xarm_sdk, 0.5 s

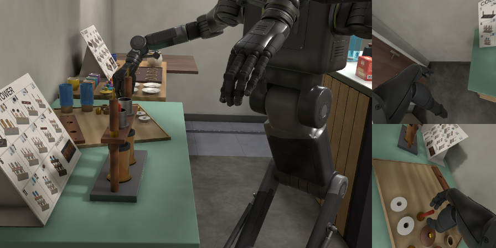R 121 -651 96, 0 0 -100, 98 20 0, 30, tips 15 24 124, 24 69 125, 6 69 125, -10 40 66, -22 39 59. L 510 199 345, 0 0 -100, -100 0 0, 96, tips 15 12 123, 21 -106 124, 4 -106 125, -13 -107 122, -28 -104 102. Base. Camera 1139 632 528, -70 -65 -31, -69 72 4
right.set_servo_cartesian([121.4, -651.3, 96.1, -180.0, -0.2, 101.7])
right.set_gripper_position(263)
right.move_thumb(15.1, 24.3, 124.1)
right.move_index(23.9, 69.2, 125.4)
right.move_middle(6.2, 68.9, 125.0)
right.move_ring(-9.8, 40.3, 66.0)
right.move_little(-21.7, 39.1, 59.1)
left.set_servo_cartesian([509.7, 198.5, 345.2, -179.9, 0.0, -90.0])
left.set_gripper_position(850)
left.move_thumb(15.1, 12.0, 123.1)
left.move_index(21.1, -105.7, 124.2)
left.move_middle(4.0, -106.2, 125.3)
left.move_ring(-12.5, -106.9, 121.5)
left.move_little(-28.1, -104.4, 102.2)
base.move(0.0, 0.0, 0.0)

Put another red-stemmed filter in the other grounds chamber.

right.set_servo_cartesian([123.3, -650.7, 94.2, -180.0, -0.1, 101.6])
right.set_gripper_position(264)
right.move_thumb(14.9, 24.4, 124.1)
right.move_index(23.5, 69.3, 125.4)
right.move_middle(6.1, 68.9, 125.0)
right.move_ring(-9.9, 40.5, 65.6)
right.move_little(-21.3, 39.3, 58.8)
left.set_servo_cartesian([509.6, 198.7, 345.1, -180.0, 0.0, -89.9])
base.move(-0.1, 0.0, 0.0)
